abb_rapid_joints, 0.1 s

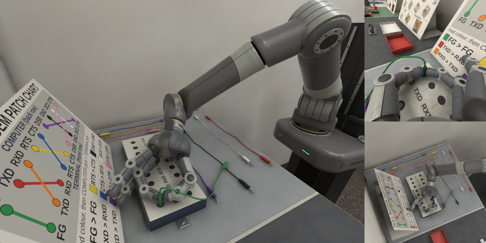R joints -28 44 -42 99 76 95 -68, 728 200 877, 38 83 -40, 91 -40 2, 4, tips 0 -16 159, 30 95 176, 0 11 161, -30 96 176. Torso joints 569. Base. Camera 766 480 1213, -26 -85 -46, -96 29 1
MoveAbsJ [-27.6,44.2,-41.6,99.3,76.0,94.9,-68.3], vmax, fine, tool0;
g_MoveTo 3.9;
Set_thumb [0.0,-15.8,159.0];
Set_index [30.3,94.8,175.8];
Set_middle [0.0,11.4,161.0];
Set_ring [-30.3,95.5,176.2];
Set_torso [568.9];
Set_base [0.0,0.0,0.0];

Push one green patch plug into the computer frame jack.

MoveAbsJ [-27.6,44.1,-41.7,99.2,75.8,94.9,-67.9], vmax, fine, tool0;
g_MoveTo 9.3;
Set_thumb [0.0,-19.3,158.4];
Set_index [30.3,95.3,176.0];
Set_middle [0.0,14.9,160.5];
Set_ring [-30.3,95.9,175.8];
